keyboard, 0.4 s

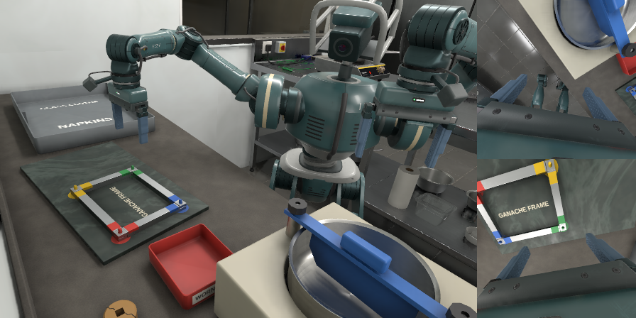R -261 344 781, 0 100 0, -73 0 68, 110. L 294 235 505, 0 100 0, -98 0 20, 110. Base. Camera 498, 3 46 89, 100 -7 0

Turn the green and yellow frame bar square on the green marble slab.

R> d3 r2 w1
